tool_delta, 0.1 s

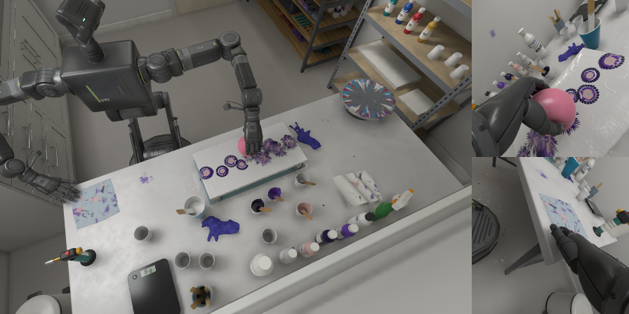R -852 1110 399, 3 100 -3, 94 -3 -34, 29, tips 56 104 74, 26 143 97, 4 153 102, -17 145 98, -40 123 85. L 55 916 540, 0 100 0, -7 0 100, 73, tips 16 -1 124, 21 -88 126, 4 -90 125, -12 -86 122, -28 -85 109. Base. Camera 1097, 0 89 46, 100 0 0

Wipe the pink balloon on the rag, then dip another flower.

R502496504504501499485i500500500m501489511r500500500l500500500 L558488493500500514485t500494501i500503501m500502500r499502500 B500500500
